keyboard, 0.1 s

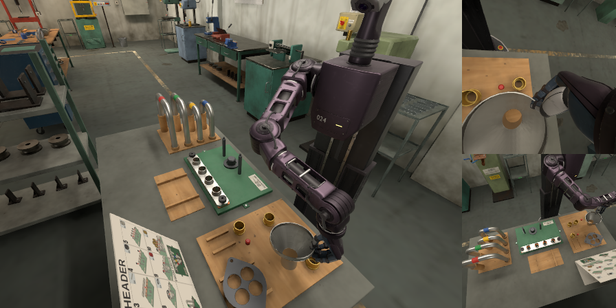R 247 590 335, -45 88 14, 85 47 -25, 0, tips 14 34 103, 17 43 106, 5 43 105, -10 37 102, -24 40 92. Base. Camera 741, 0 60 80, 100 -1 0

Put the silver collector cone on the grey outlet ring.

> a11 r12 w11 i1 e3 index 0 -2 -2 middle 0 1 1
